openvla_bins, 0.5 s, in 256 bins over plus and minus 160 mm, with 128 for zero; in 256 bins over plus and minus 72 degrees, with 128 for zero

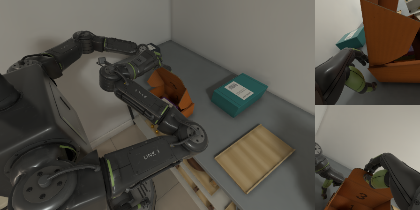R -10 -162 603, 44 6 89, 55 -81 -21, 0, tips 16 49 121, 24 61 124, 5 61 124, -10 42 56, -22 41 52. L 50 -114 826, 24 81 53, -86 -8 51, 57, tips 15 -11 124, 24 -83 125, 6 -83 126, -10 -40 66, -22 -39 60. Base. Camera 1428, -7 -65 -75

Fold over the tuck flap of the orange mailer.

102 163 135 139 138 118 0 128 128 128 128 128 128 128 128 128 128 129 127 128 128 128 128 128 128 128 128 128 152 128 128 128 128 128 128 128 128 128 128 128 128 128 128 128 128 128 128
